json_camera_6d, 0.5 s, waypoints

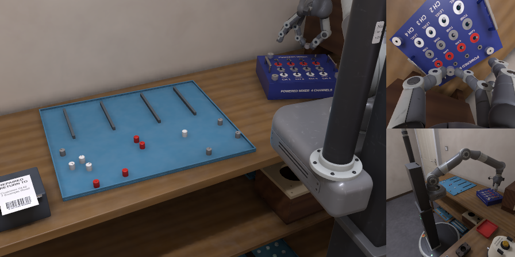R 407 -307 1580, -4 82 56, -81 -36 46, 15, tips 0 -20 176, 30 94 176, 0 18 177, -30 107 171. Base. Camera 1549, 0 -84 -55
{"arm": {"position": [0.407, -0.307, 1.580], "rotation": [-0.579, 0.440, -0.686, -0.814, -0.356, 0.459], "gripper": 0.015, "thumb": [0.000, -0.020, 0.176], "index": [0.030, 0.094, 0.176], "middle": [0.000, 0.018, 0.177], "ring": [-0.030, 0.107, 0.171]}, "base": [0.000, 0.000, 0.000]}

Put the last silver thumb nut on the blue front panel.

{"arm": {"position": [0.455, -0.325, 1.618], "rotation": [-0.447, 0.488, -0.750, -0.893, -0.288, 0.345], "gripper": 0.000, "thumb": [0.000, -0.008, 0.171], "index": [0.030, 0.094, 0.176], "middle": [0.000, 0.001, 0.171], "ring": [-0.030, 0.107, 0.171]}, "base": [0.000, 0.000, 0.000]}
